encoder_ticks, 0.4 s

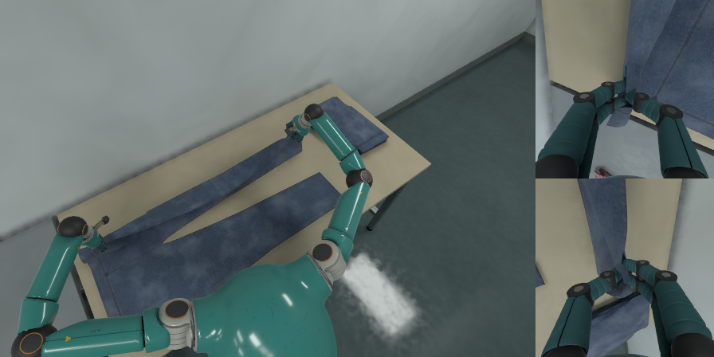R joints 98 77 -44 73 83 -84 6, 679 -397 175, 43 9 -90, 88 19 44, 0, tips 0 -9 145, 12 5 147, -12 5 147. L joints 89 111 -55 109 -82 77 -128, 489 458 134, 26 7 -96, -86 -44 -27, 0, tips 0 8 143, 12 -4 146, -12 -3 146. Torso joints 365. Base. Camera -125 80 1195, 51 -23 -83, -38 -93 3
3158,2925,1553,2874,2997,1091,2116,0,0,-9,145,12,5,147,-12,5,147,3056,3310,1426,3290,1109,2929,597,0,0,8,143,12,-4,146,-12,-3,146,365,0,0,2048

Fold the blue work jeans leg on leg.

3128,2989,1584,2950,3030,1092,2138,0,0,21,126,12,-19,133,-12,-20,133,3057,3404,1432,3380,1135,2880,598,0,0,-18,127,12,19,133,-12,19,133,365,0,0,2048
